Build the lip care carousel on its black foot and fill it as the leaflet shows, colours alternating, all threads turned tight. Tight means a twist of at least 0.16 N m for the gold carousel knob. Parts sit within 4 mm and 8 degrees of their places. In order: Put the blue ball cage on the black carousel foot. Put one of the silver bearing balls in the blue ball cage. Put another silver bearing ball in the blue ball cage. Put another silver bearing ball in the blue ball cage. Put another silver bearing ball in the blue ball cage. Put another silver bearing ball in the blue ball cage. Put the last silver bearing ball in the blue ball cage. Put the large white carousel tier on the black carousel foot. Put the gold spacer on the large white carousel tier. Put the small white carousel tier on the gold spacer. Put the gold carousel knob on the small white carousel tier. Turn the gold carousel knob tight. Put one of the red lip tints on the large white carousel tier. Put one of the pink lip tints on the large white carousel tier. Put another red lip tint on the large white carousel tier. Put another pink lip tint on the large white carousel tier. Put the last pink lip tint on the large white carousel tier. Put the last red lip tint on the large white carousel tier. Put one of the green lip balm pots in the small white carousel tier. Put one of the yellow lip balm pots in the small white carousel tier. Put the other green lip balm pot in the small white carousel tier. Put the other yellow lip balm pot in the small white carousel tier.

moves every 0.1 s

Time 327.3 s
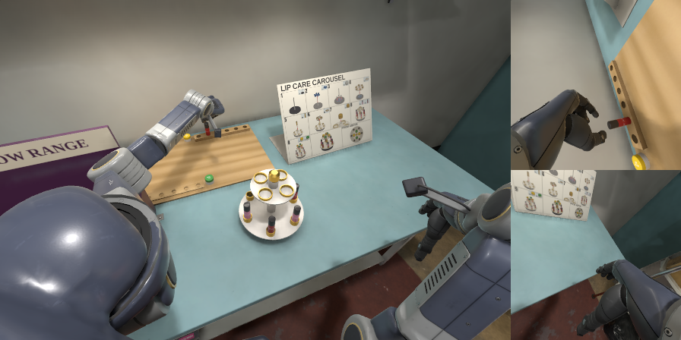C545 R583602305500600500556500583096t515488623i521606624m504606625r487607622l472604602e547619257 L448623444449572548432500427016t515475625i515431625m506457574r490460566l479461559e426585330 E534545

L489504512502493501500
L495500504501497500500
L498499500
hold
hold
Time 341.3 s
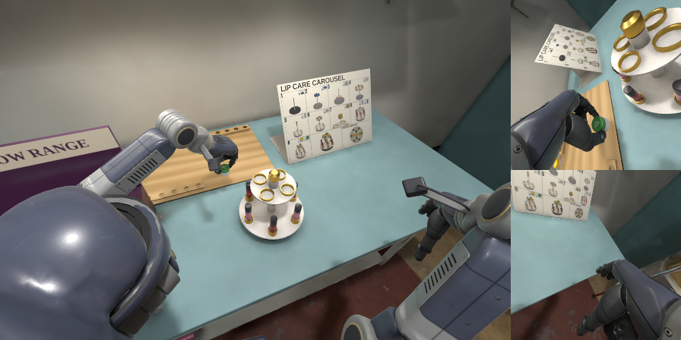C545 R583602305500600500556500583096t515488623i521606624m504606625r487607622l472604602e547619258 L475618368489598514421500438014t515474624i515434625m506456564r490459557l478459552e400593301 E534545

L544459470500512500500e508478531
L544463470499513500500e512477533
L543469471499514500500r499499499e515480532
L536479476500513500500e516486526
L526493482500511500500e512495516
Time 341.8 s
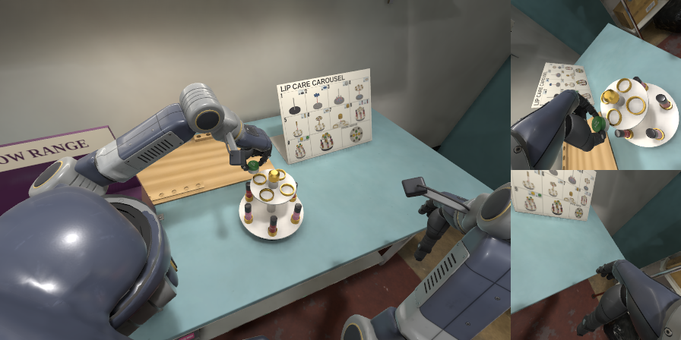C545 R583602305500600500556500583096t515488623i521606624m504606625r487607622l472604602e547619257 L497602354492598517409499459015t515474624i515434625m506455563r490458556l478458551e407582317 E534545

L515502489500508499500
L507503494500504499500
L503501497
hold
hold
hold
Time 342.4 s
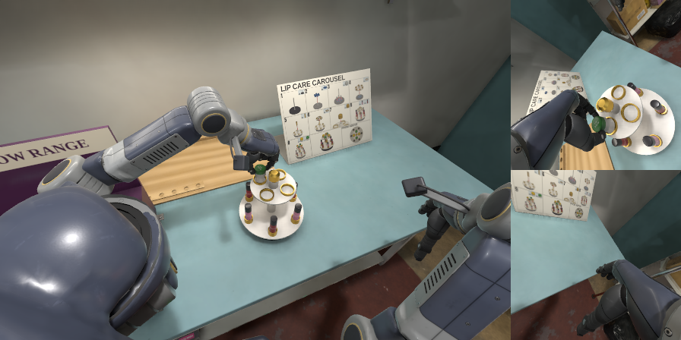C545 R583602305500600500556500583096t515488623i521606624m504606625r487607622l472604602e547619258 L500603352494598517407500464015t515474624i515434625m506455563r490458556l478458551e409582319 E534545

hold
hold
L500504497
L500508496
L500510496500501500500
L500510497
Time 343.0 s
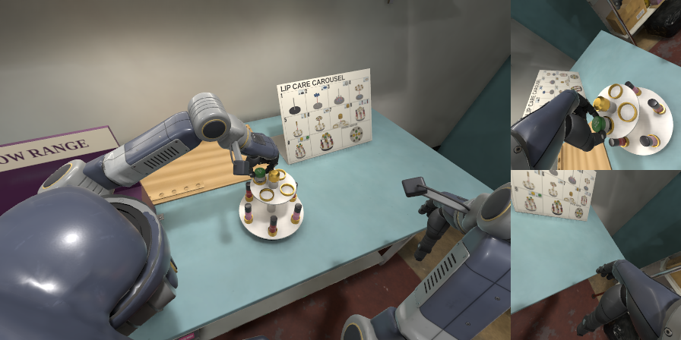C545 R583602305500600500556500583096t515488623i521606624m504606625r487607622l472604602e547619258 L500606351494598517406500465015t515474624i515434625m506455563r490458556l478458551e409585318 E534545

L500506498
L500502499
hold
hold
hold
hold
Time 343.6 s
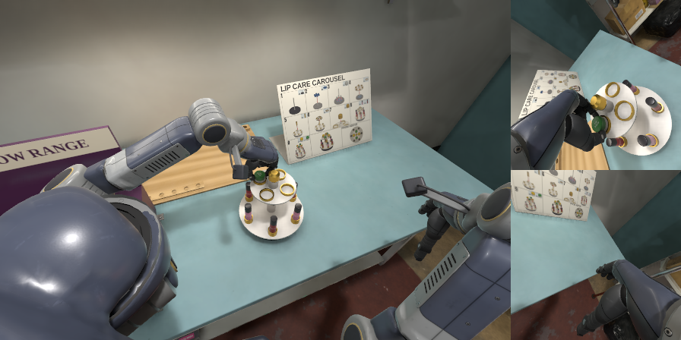C545 R583602305500600500556500583096t515488623i521606624m504606625r487607622l472604602e547619258 L500608351494598517406500465015t515474624i515434625m506455563r490458556l478458551e409586317 E534545

hold
Lt501493499i501506499
Lt499500500i500501500
Lt500501500i500499500
Lt500503500i500497500
L500492499t500503500i500496500
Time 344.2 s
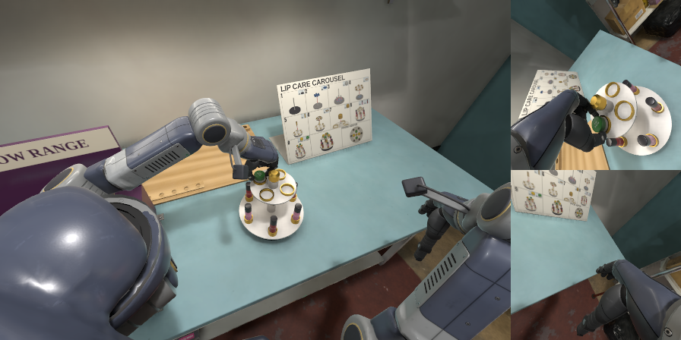C545 R583602305500600500556500583096t515488623i521606624m504606625r487607622l472604602e547619258 L500608351494598516406500465019t515477625i515432626m506455563r490458556l478458551e409586317 E534545

L500486502500499501500t500506500i500493500m500501503r500501502l500501501
L498488511502497501500t500504500m500501506r501503503l501502505
L496493523504495502500r500501506l500501504
L493496538506492503500m500500506r500501504l501502504e504490508
L490498549508490504500m500500505r500500503l500501504e505489509
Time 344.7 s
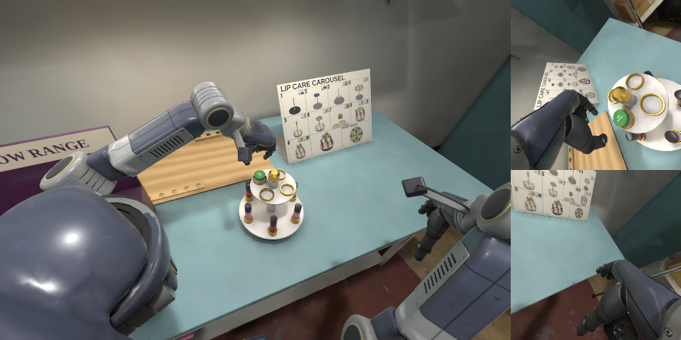C545 R583602305500600500556500583096t515488623i521606624m504606625r487607622l472604602e547619258 L497604365488597522410499456026t515481625i515425626m506456571r490460562l478461556e410581321 E534545

L487500555510489505500m500500504r500500502l501501504e508491510
L486501557510489506500m500500503r500500502l500499503e509492511
L486504553510489506500r500500502l500500502e509494510
L486507546509490505500r500500502l500500501e509498508
L487508533507492504500r500500502e507501505
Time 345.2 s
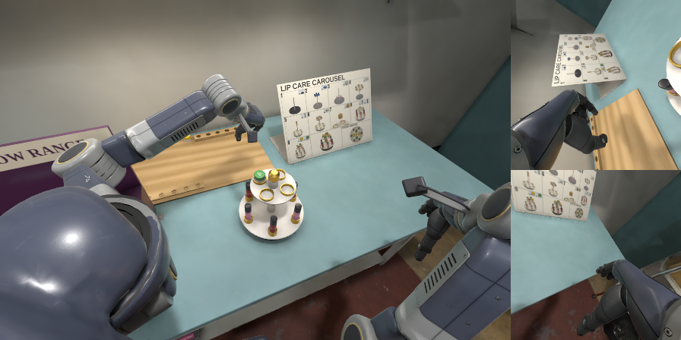C545 R583602305500600500556500583096t515488623i521606624m504606625r487607622l472604602e547619257 L490605392474591533420499440026t515482625i515425626m506457574r490460565l478461560e415577326 E534545

L490508519505495503500e504502502
L495505507
L499501501
hold
hold
hold
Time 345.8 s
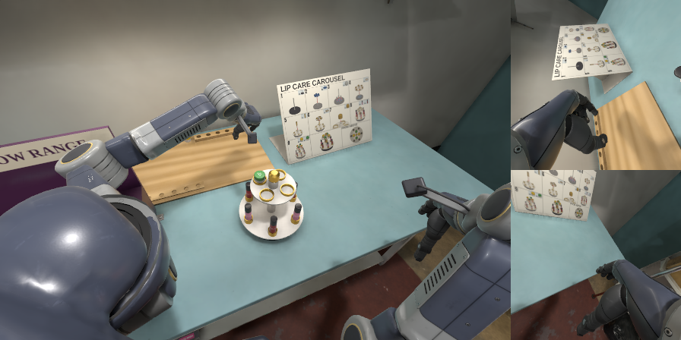C545 R583603305500600500556500583096t515488623i521606624m504606625r487607622l472604602e547619257 L487608398470589535423499437026t515482625i515425626m506457574r490460566l478461560e415578326 E534545

Le508518500
Le516535499
L501499498e520538498
Le522535497
Le525533497
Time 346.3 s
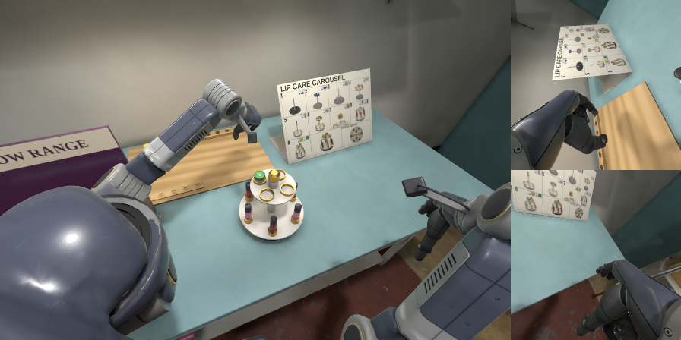C545 R583602305500600500556500583096t515488623i521606624m504606625r487607622l472604602e547619257 L487608398471589535423500437026t515482625i515425626m506457574r490460566l478461560e423593325 E534545

Le527531496
Le529528496
Le530525496
Le530522495
Le530518495
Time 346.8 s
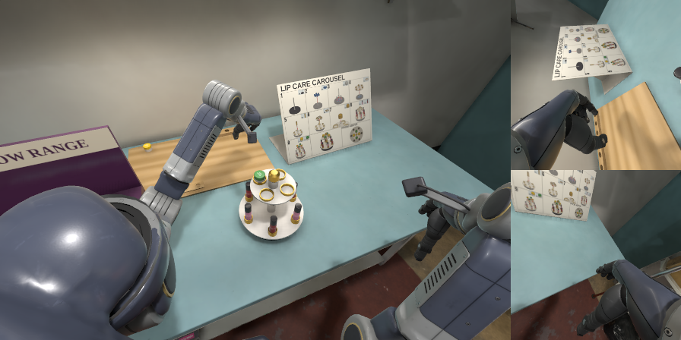C545 R583602305500600500556500583096t515488623i521606624m504606625r487607622l472604602e547619257 L487608398471589535423500437026t515482625i515425626m506457574r490460566l478461560e439609322 E534545

Le530516495
Le531514495
Le530511495
hold
hold
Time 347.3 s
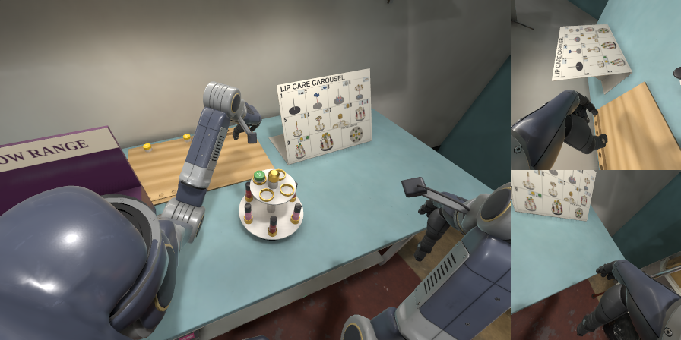C545 R583602305500600500556500583096t515488623i521606624m504606625r487607622l472604602e547619257 L487608398471589535423499437026t515482625i515425626m506457574r490460566l478461560e452615319 E534545

hold
L495501502501499501500
L488504507502498501500
L479509514502496502500
L471512520503495503500
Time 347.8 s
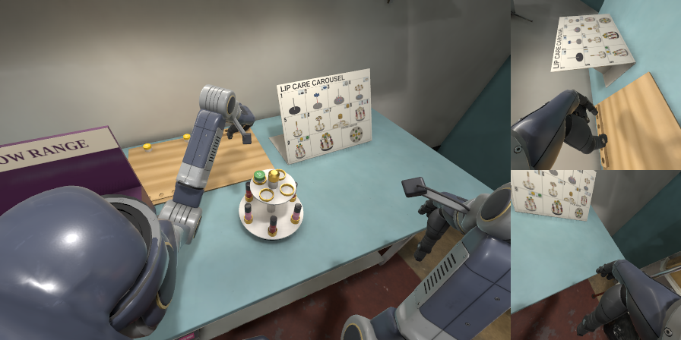C545 R583602305500600500556500583096t515488623i521606624m504606625r487607622l472604602e547619257 L480611403467587536426499433026t515482625i515425626m506457574r490460566l478461560e451616319 E534545

L463515525504495503500
L457517529505494504500
L454519531505493505500
L454519531505493505500
L454518532506493505500
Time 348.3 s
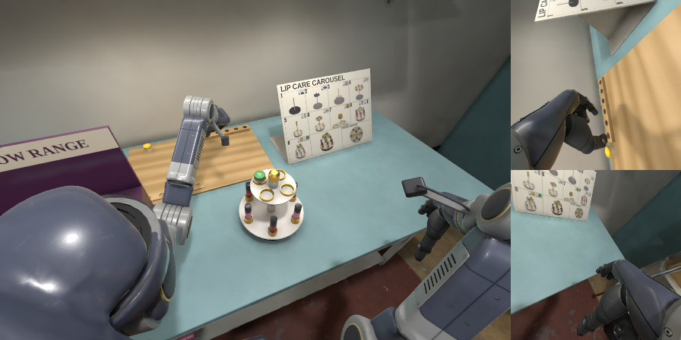C545 R583602305500600500556500583096t515488623i521606624m504606625r487607622l472604602e547619257 L455621420455581538435499424026t515482625i515425626m506457574r490460566l478461560e446616317 E534545

L454519532506493505500
L453519531505493505500
L454519531505494505500
L457518529505494505500
L462517526504494504500
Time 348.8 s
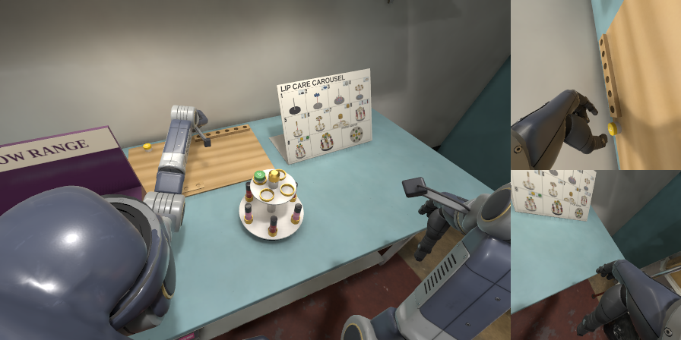C545 R583602305500600500556500583096t515488623i521606624m504606625r487607622l472604602e547619257 L430633437444574537445500417026t515482625i515425626m506457574r490460566l478461560e442610322 E534545

L471513520503496504500
L479508513503497503500
L488504507
L496500503502499501500
L500499500
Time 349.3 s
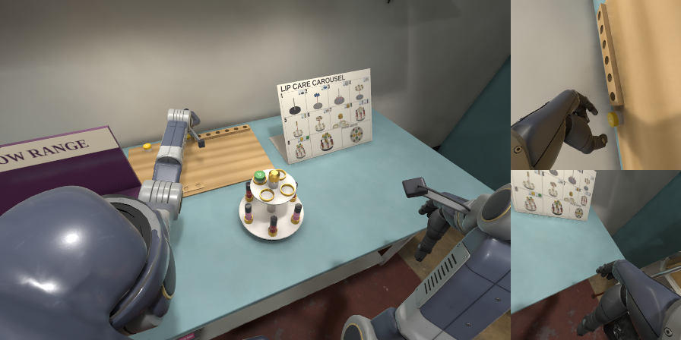C545 R583602305500600500556500583096t515488623i521606624m504606625r487607622l472604602e547619257 L422636443439570537448500414026t515482625i515425626m506457574r490460566l478461560e441605326 E534545

hold
L500499498
hold
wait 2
L502506498499501500500
L504514497
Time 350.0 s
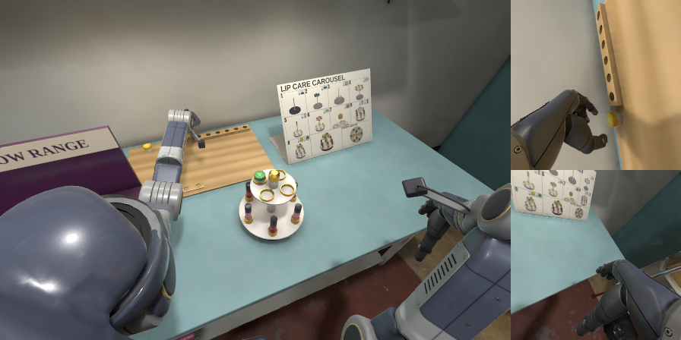C545 R583602305500600500556500583096t515488623i521606624m504606625r487607622l472604602e547619257 L422637443439570537448500414026t515482625i515425626m506457574r490460566l478461560e441605326 E534545

L503517497
L501516498
L500509498
hold
hold
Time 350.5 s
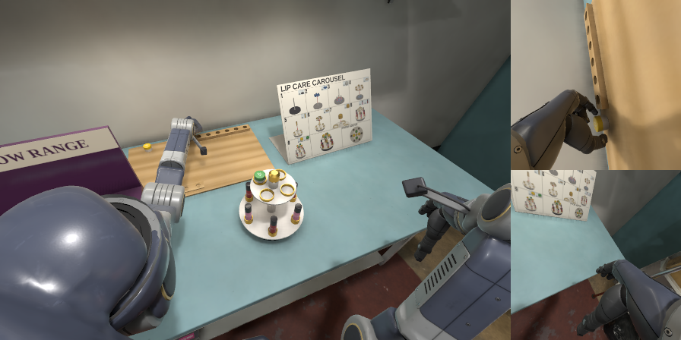C545 R583602305500600500556500583096t515488623i521606624m504606625r487607622l472604602e547619257 L422645443439571537448499415026t515482625i515425626m506457574r490460566l478461560e442606325 E534545

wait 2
Lt501494500i500505500
hold
Li499506500
Lt500495500i500506500
Lt500496500i500506500
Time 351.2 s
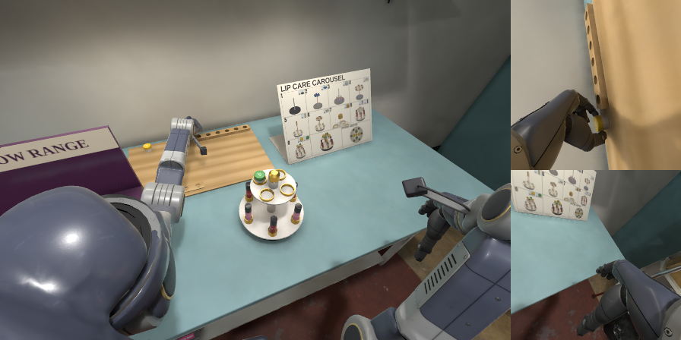C545 R583602305500600500556500583096t515488623i521606624m504606625r487607622l472604602e547619257 L422645443440571537448499415018t515476625i515430626m506457574r490460566l478461560e442606325 E534545

Lt499495500i500506500
Lt500497499i500505499
Lt500492498i501509497m500500498r500499498l501499498
Lt501487496i502513496m500500497r500500497
Lt501486496m500500497l501500497
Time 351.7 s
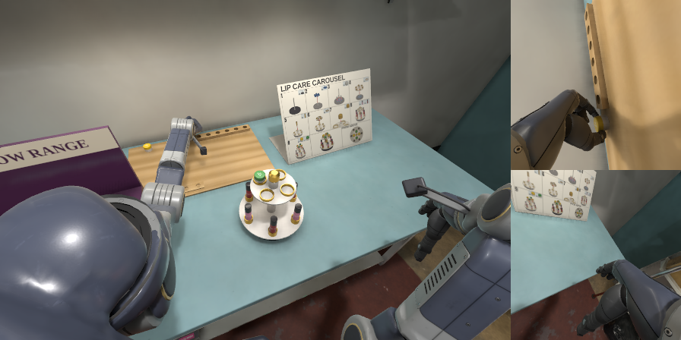C545 R583602305500600500556500583096t515488623i521606624m504606625r487607622l472604602e547619257 L422645443440571537448500415014t515474624i515434625m506456572r490460564l479460558e442606325 E534545

L501494498t502485496i502513496m500500497r500500497l501500497
L502487498t501486497m500500497r500500497
L506481495500501499500m500500497r500500497l500500498
L513478490500503499500t501487497m500500497r500500497l500500498
L523474483500506500500
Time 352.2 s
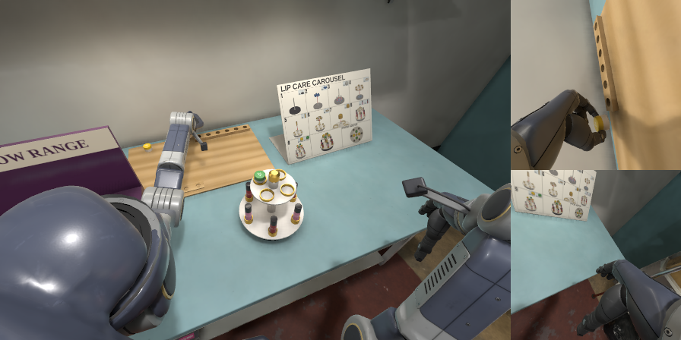C545 R583602305500600500556500583096t515488623i521606624m504606625r487607622l472604602e547619257 L427637440441571539445500417014t515474624i515434625m506456568r490460559l479460554e442608324 E534545

L532468476500509500500i502513497m500500497r500499497l500499498
L539465471500512500500
L542466469500515500500t501486497m500500497l500499498
L543468467500517500500
L544469466499518500500m500499498r499499499l500499499
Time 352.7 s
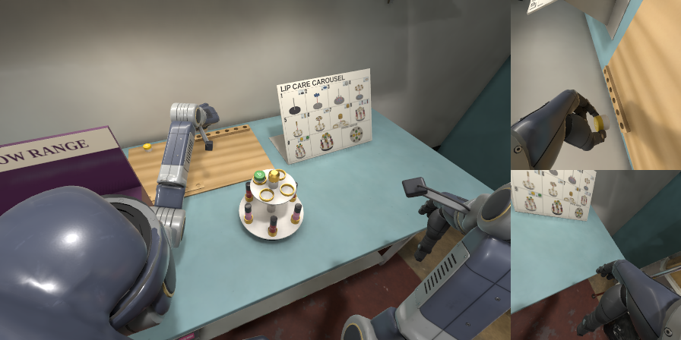C545 R583602305500600500556500583096t515488623i521606624m504606625r487607622l472604602e547619257 L447620426452570552427501432014t515474624i515434626m506456564r490459557l479459552e442617315 E534545

L544471466499518500500e497504495
L545472466500519500500
L545472465500520500500r500498499
L545473465499520500500
L544478466499519500500
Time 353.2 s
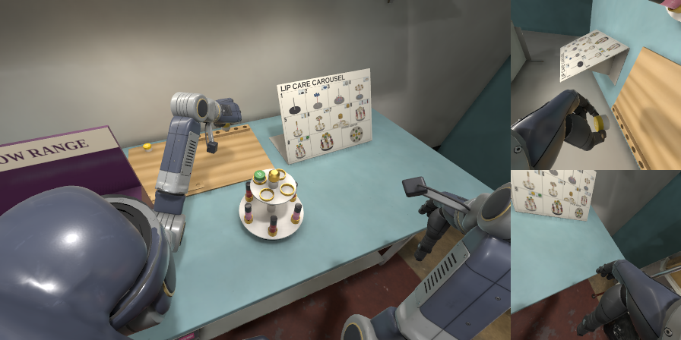C545 R583602305500600500556500583096t515488623i521606624m504606625r487607622l472604602e547619258 L474604407475570567406500465014t515474625i515434626m506455563r490457556l478458551e442618314 E534545

L541485469500518500500
L533496475500514500500
L520506485499509500500
L510509492499505499500
hold
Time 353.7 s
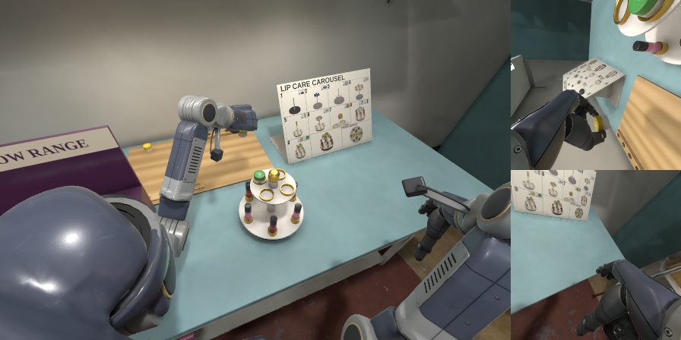C545 R583602305500600500556500583096t515488623i521606624m504606625r487607622l472604602e547618258 L487604398488571570401500483014t515474625i515434626m506455563r490457556l478458551e444620312 E534545

hold
hold
R501498498 L500497499
R501493499e500493500 L501492499e499492500
R500486499e499485499 L501485498e499485500
R500479498e500480500 L500479498e499480500
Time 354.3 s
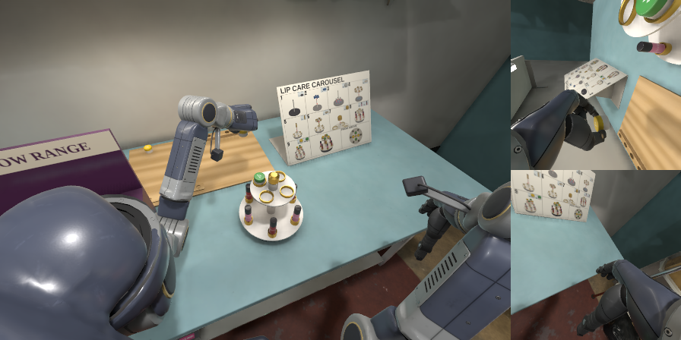C545 R583602305500600500556500583096t515488623i521606624m504606625r487607622l472604602e547618258 L487604398488571570401500483014t515474625i515434626m506455563r490457556l478458551e444620312 E534545

R500474498e501477503 L500475498e500477503
R500473498e501475504 L500473499e500476504
R500478499e500478501 L500476499e500478502
R501481499e500480499 L500479499e500480500
R501480498e500480500 L500479498e500480500
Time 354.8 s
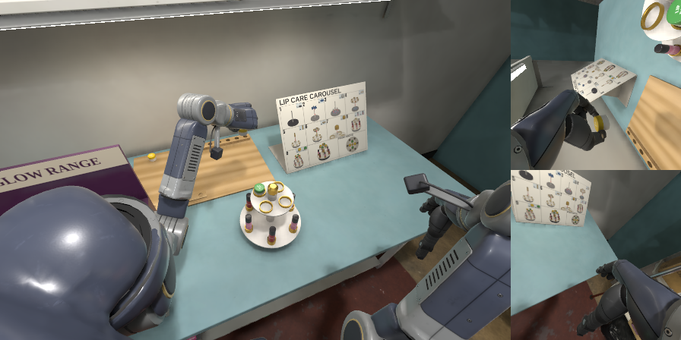C545 R583601305500600500556500583096t515488623i521606624m504606625r487607622l472604602e547616259 L487603398489571570401500483014t515474625i515434626m506455563r490457556l478458551e443618313 E534545

R500480498e500480500 L500480498e500480500
R500480498e500481499 L500480498e501480500
R500479498e501480500 L500479498t502486496e501479501
R500479498e500480500 L501478499e500479501
R500484499e499482497 L501482499e501481498
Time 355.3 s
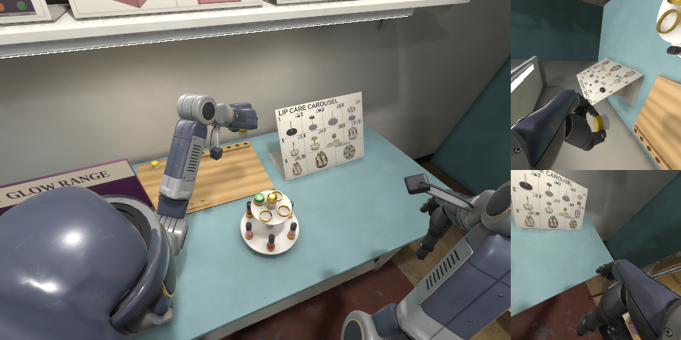C545 R583601305500600500556500583096t515488623i521606624m504606625r487607622l472604602e547617259 L487603398488571570401500483014t516473624i515434626m506455563r490457556l478458551e443619313 E534545

R501491499e499489495 L500490498e501487496
hold
R500499498
hold
hold
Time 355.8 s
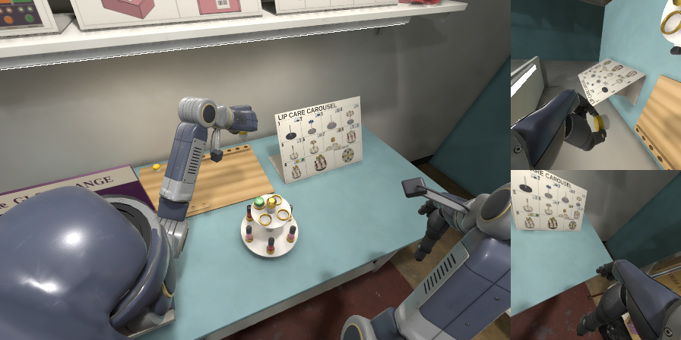C545 R583603305500600500556500583096t515488623i521606624m504606625r487607622l472604602e547619257 L487605398488571570401500483014t516473624i515434626m506455563r490457556l478458551e444620312 E534545

hold
L502500492500502500500
L503503483500505500500
L504508471500509500500
L506512460500512500500
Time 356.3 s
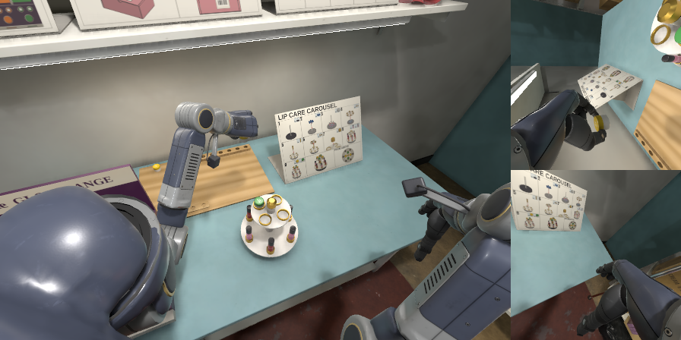C545 R583602305500600500556500583096t515488623i521606624m504606625r487607622l472604602e547619257 L488607391494571570400500491014t516473624i515434626m506455563r490457556l478458551e443623307 E534545

L509516451500515500500
L510518445500518501500
L510519441500519501500
L510520440500520500500
L511521441500521500500
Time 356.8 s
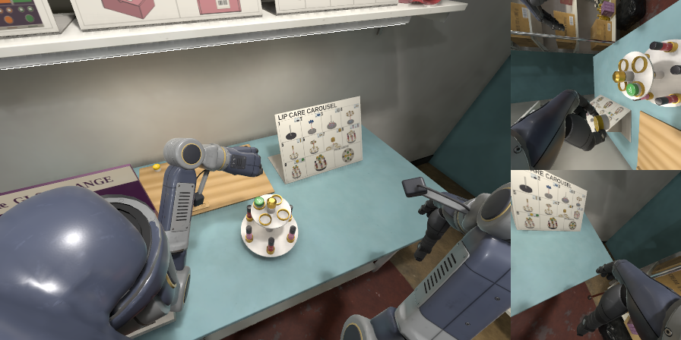C545 R583602305500600500556500583096t515488623i521606624m504606625r487607622l472604602e547619258 L494617362517570569403500524014t516473624i515434626m506455563r490457556l478458551e448633285 E534545

L512522443499521501500
L513524449499521501500
L514525458499520500500
L513523473499517500500
L511519487499513500500
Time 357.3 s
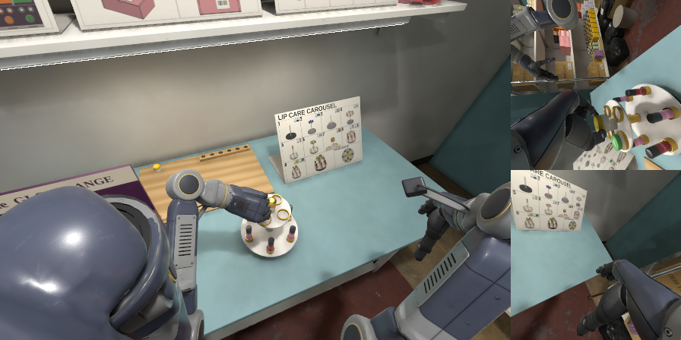C545 R583602305500600500556500583096t515488623i521606624m504606625r487607622l472604602e547619258 L501630338540570559418499557014t516473624i515434626m506455563r490457556l478458551e458636266 E534545

L507512496500508500500
L503506499
hold
L500500498499500501500
hold
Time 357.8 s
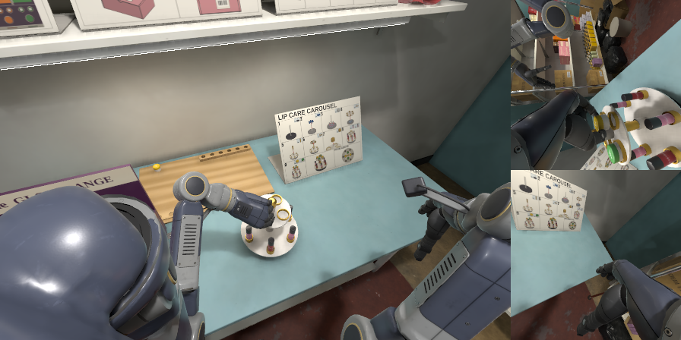C545 R583602305500600500556500583096t515488623i521606624m504606625r487607622l472604602e547619258 L504633337544571556422499563014t516473624i515434626m506455563r490457556l478458551e458636265 E534545

L499499499500500500500t500487497
hold
hold
hold
L500504499
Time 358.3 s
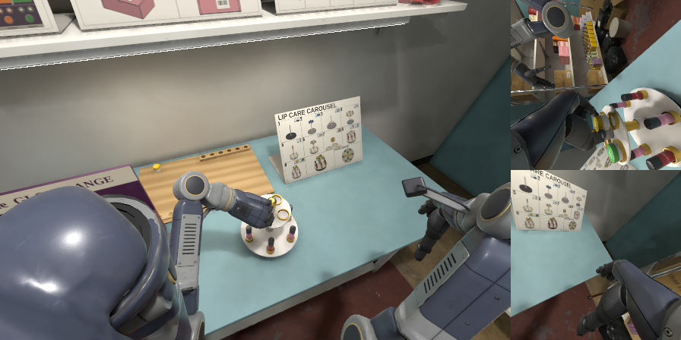C545 R583602305500600500556500583096t515488623i521606624m504606625r487607622l472604602e547619258 L503633337544571555422499563014t515474624i515434626m506455563r490457556l478458551e458636265 E534545

L500508500499500500500
L499510500
L499509500
L500506499
L500503499
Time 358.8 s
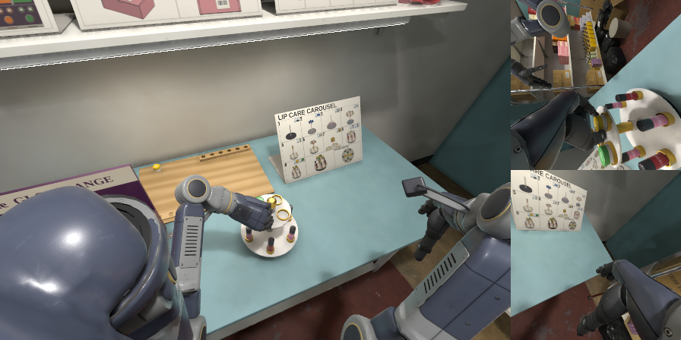C545 R583602305500600500556500583096t515488623i521606624m504606625r487607622l472604602e547619258 L503638337544571555422500563014t515474624i515434626m506455563r490457556l478458551e460636263 E534545

hold
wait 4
Lt501493498i501507498
Lt499500500i500501500
Lt500502500i500498500
L500498499t500503500i500497500
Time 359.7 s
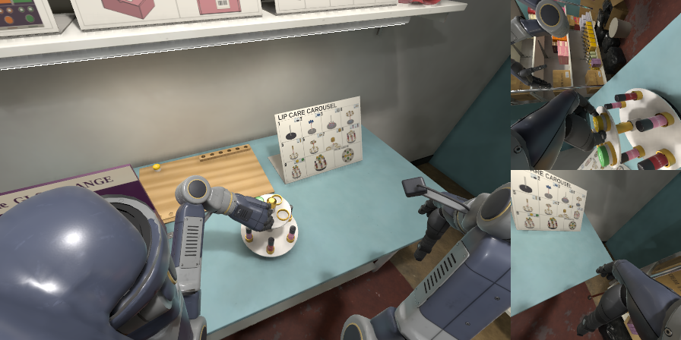C545 R583602305500600500556500583096t515488623i521606624m504606625r487607622l472604602e547619258 L503638337544571555422500563016t515475624i515433626m506455563r490457556l478458551e460636263 E534545

L500493498t500503500i500496500
L499487498500499500500t500507500i500492500m500501503r500501502l500501502
L497486496500496500500t500505500i500494500m500500506r500503503l500501504
L493487494500492500500m500500506r500501505l500501503
L486490495500486500500m500500506r500501503l501501505
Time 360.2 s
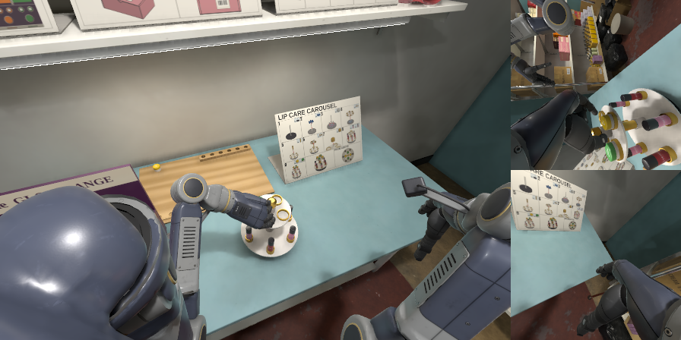C545 R583602305500600500556500583096t515488623i521606624m504606625r487607622l472604602e547619257 L502633336540571557418500558026t515481624i515425626m506456568r490459559l478460554e460636263 E534545

L479494498500480500500m500501505r500499504
L474499502500476500500m500501504r500501505l501501504
L470503506500473500500
L467506511500473501500r500501503e525492479
L465509514500473501500m500500501e523491483
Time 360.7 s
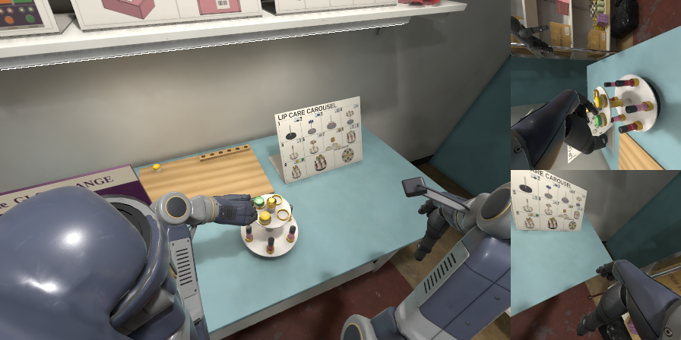C545 R583602305500600500556500583096t515488623i521606624m504606625r487607622l472604602e547619258 L486633340511572569401500516026t515482624i515424626m506457574r490460565l479461559e471633250 E534545

L464511516501472500500e519492486
L463512517501472500500e516494489
L463513517500472501500e512495493
L464513518500472501500e509496496
L464513519501472500500e506498500
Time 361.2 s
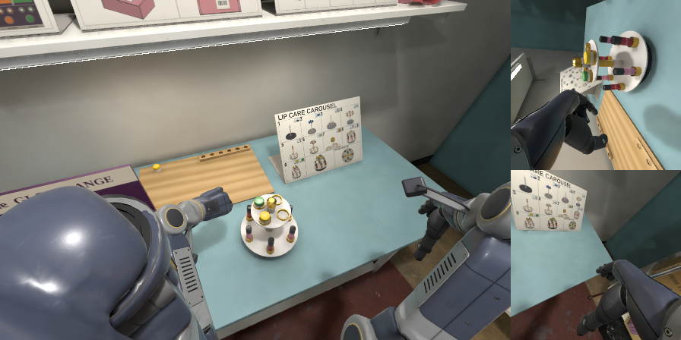C545 R583602305500600500556500583096t515488623i521606624m504606625r487607622l472604602e547619258 L464640349474572565407499463026t515482624i515424626m506457574r490460566l479461559e479630245 E534545

L464513519501472500500e503500504
L463513519500472501500e499502508
L463512520501472501500e495505512
L463512521501472501500e491507516
L463513521501473501500e484509519
